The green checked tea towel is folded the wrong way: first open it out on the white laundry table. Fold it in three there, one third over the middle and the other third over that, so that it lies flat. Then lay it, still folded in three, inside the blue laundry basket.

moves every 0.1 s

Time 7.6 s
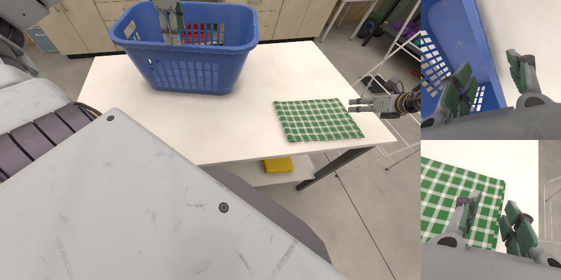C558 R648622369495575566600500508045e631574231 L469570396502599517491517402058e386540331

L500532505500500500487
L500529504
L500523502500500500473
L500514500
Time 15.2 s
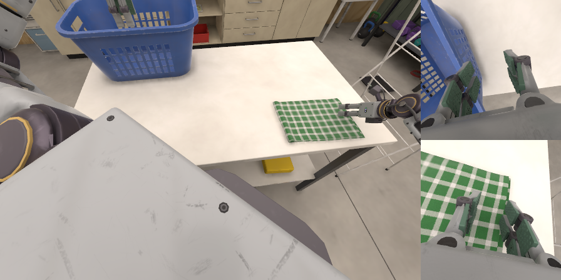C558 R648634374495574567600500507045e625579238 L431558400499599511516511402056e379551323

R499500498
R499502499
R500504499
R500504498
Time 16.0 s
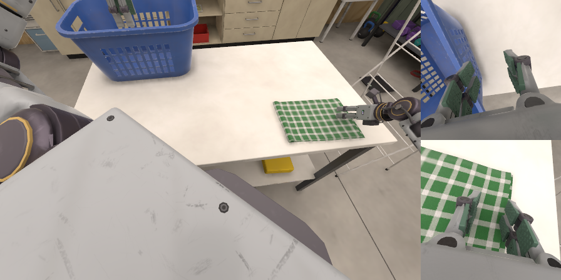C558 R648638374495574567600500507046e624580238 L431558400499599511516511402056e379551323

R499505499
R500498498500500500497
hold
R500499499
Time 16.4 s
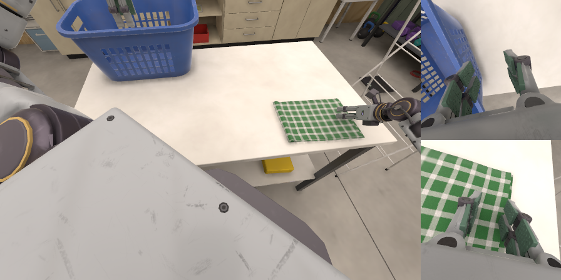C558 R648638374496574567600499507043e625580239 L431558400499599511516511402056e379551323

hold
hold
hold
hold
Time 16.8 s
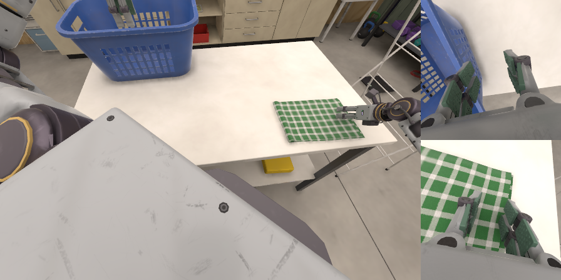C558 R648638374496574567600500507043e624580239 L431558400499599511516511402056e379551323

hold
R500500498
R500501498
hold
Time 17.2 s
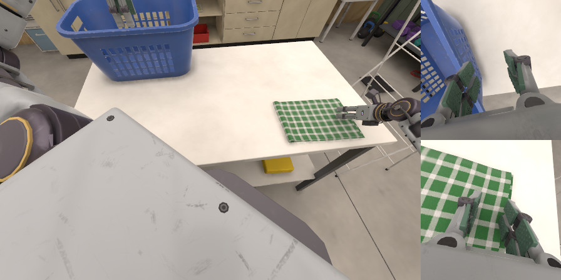C558 R648638374496574567600500507043e624580239 L431558400499599511516511402056e379551323

R499501499500500500490
R499502499500500500490
R499502500500500500490
R499502500500500501490
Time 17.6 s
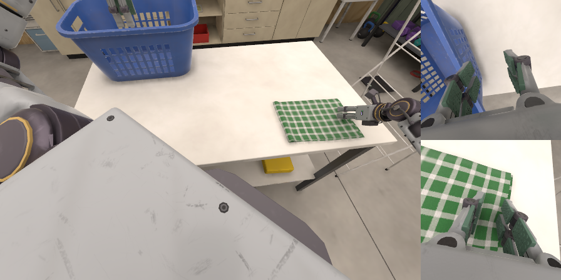C558 R648638375496574567600499507033e624580239 L431558400499599511516511402056e379551323

R499502499500500501490
R499502498500500501490
R499502498499500501490
R499502497499500501490
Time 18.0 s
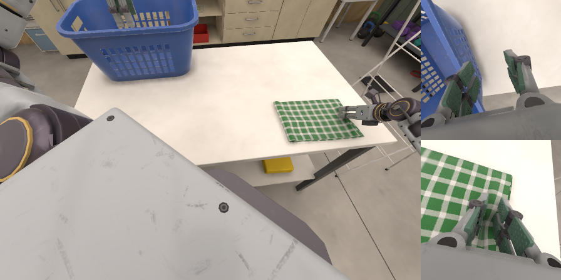C558 R648638375496574567600500507014e624580239 L431558400499599511516511402056e379551323

R499501497500500500493
R500501497500500500494
hold
R500500498500500500495
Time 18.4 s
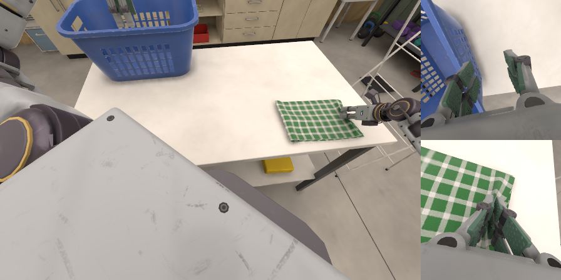C558 R648638375496574567600500507003e624580239 L431558400499599511516511402056e379551323

hold
hold
R496487498
R491475498
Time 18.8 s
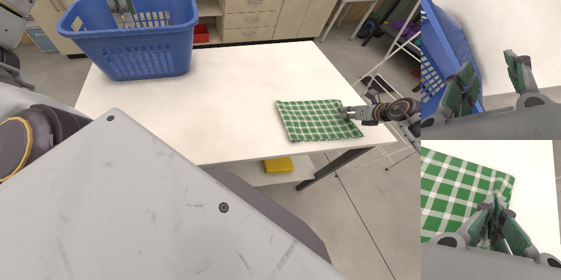C558 R647637374496574567600500507002e625580238 L431558400499599511516511402056e379551323

R487460498
R484452498
R481446498
R478447498
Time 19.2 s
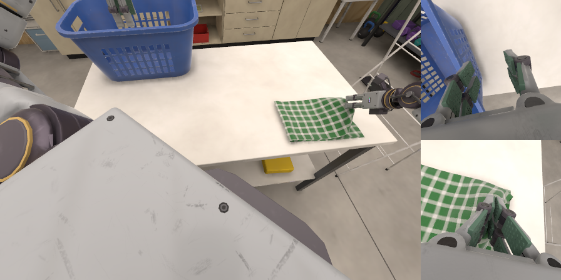C558 R640620374496574567600499507002e629573234 L431558400499599511516511402056e379551323

R474450498
R469453498
R464458498
R459461497
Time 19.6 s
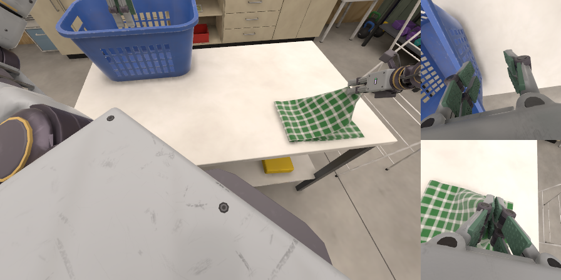C558 R628601373496574567600499507002e632566233 L431558400499599511516511402056e379551323

R454468497
R451472497
R450474497
R450476496
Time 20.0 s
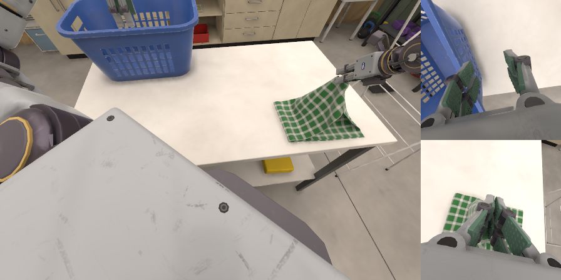C558 R608589372496574567600499507002e632561235 L431558400499599511516511402056e379551323

R450477496
R449479496
R448482496
R447488497
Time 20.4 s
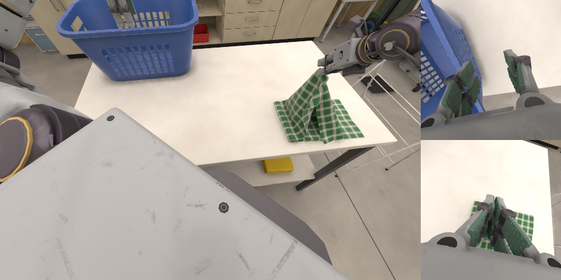C558 R587581370496574567600499507002e629558241 L431558400499599511516511402056e379551323

R445495497e487494521
R446502496
R447508495501500501500
R448515495
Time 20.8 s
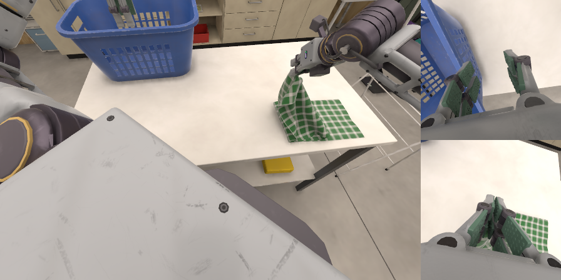C558 R567581369496574567600499507002e624557249 L431559400499599511516511402056e380551323

R449518496
R449519496
R450520496
R450521495
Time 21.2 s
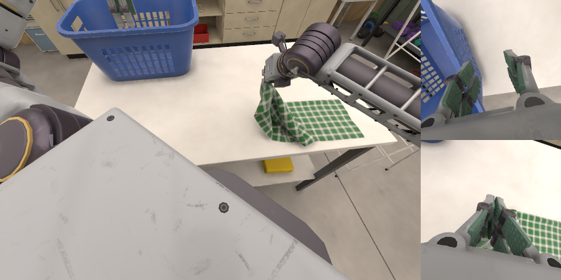C558 R543591368496574567600500507002e616560257 L432559400499599511516511402056e380550323

R453524496
R455528496
R461535496
R465540496
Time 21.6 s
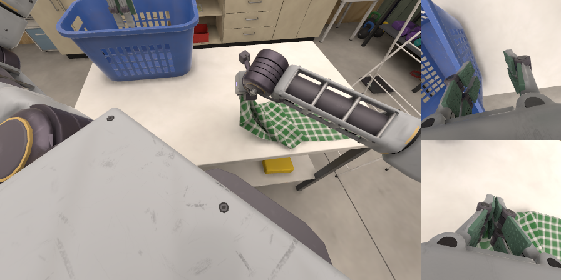C558 R524604367496574567600500506002e606566265 L432559400499599511516511402056e380550323

R471545496e479519510
R475546497
R478546497
R479543496
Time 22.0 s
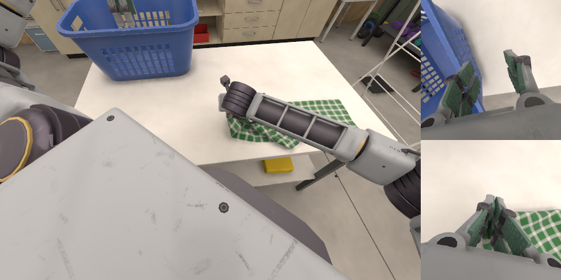C558 R513623366496574567600500507002e597575268 L432558400499599511516511402056e380550323

R483535496
R487524497
R494511498
hold
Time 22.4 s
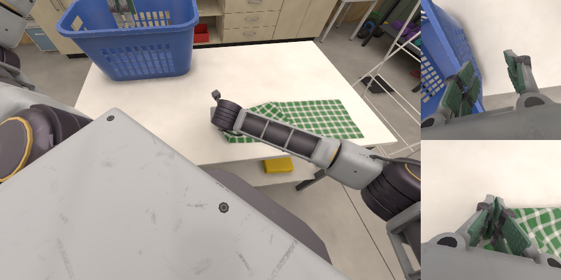C558 R508635365496574567600500507002e592580269 L432558400499599511516511402056e380550323

hold
hold
hold
R499498499500500500522 L507500491500498500500
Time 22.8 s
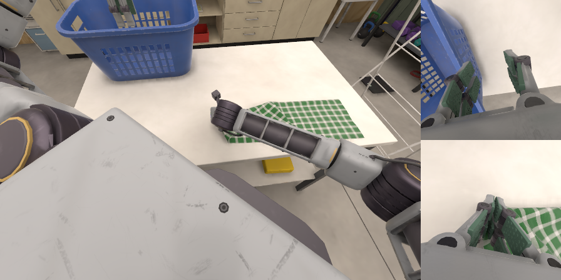C558 R508635365496574567600500507002e592581269 L432558400499599511516511402056e380550323

R498496499500500500534 L514502483499496499500
R498490498 L518504478499494499500
R498480498 L518504478499494499500
R498465498 L518504478499494500500
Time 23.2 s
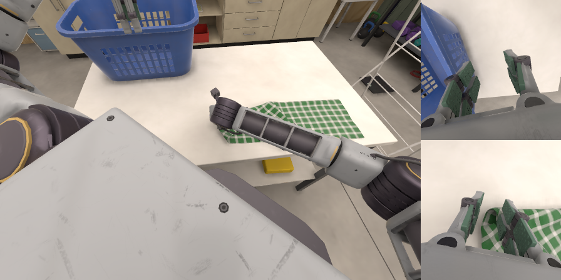C558 R507631365495574567600500507036e592579269 L438560392499600510523510403056e379551322

R500454498 L518503478498494499500
R514452497498497499500e514473501 L520504478498494499500
R531459495495495498500e524473494 L521505477498493499500
R548471494493493497500 L524506476499493499500
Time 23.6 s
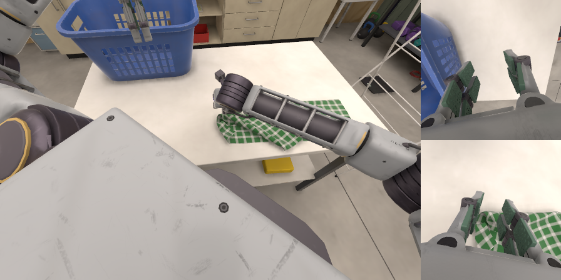C558 R512614364494576564599499510036e599570269 L447563384499600507532507405056e380552322

R558484492492491497500e519491491 L527506476499492499500e505503506
R564490492492490498500e537489474 L529507477499491499500e506503510
R564491491492489498500 L533509475498490499500e508500510
R564491491492489498500 L534512474498490500500e509496511
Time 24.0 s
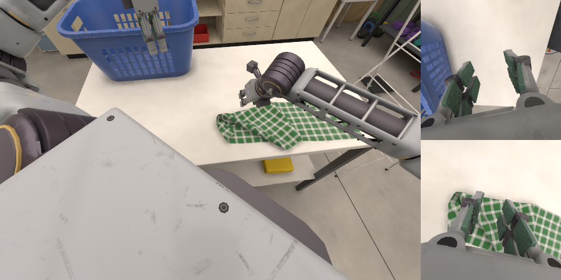C558 R537608362490583554597497524036e614564259 L458567375499600506543506410056e381552325

R563491491492489498500 L535511476499489499497
R563493491492489499500 L537512477499488499500
R563493492493490499500 L540512477499488499500
R563496493494490499500 L542514476499487499500
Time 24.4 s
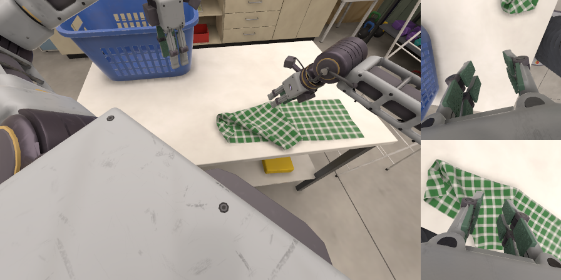C558 R563605359484589543592498539036e624561248 L474572366499600504558504418053e386547330

R561500493495490499500 L543514476500487499500e520477518
R561502493496490499500 L543515477500487499500e524472519
R560505493496491499503 L543514477500487498497e526470518
R559508493497491499500 L543515477499486498500
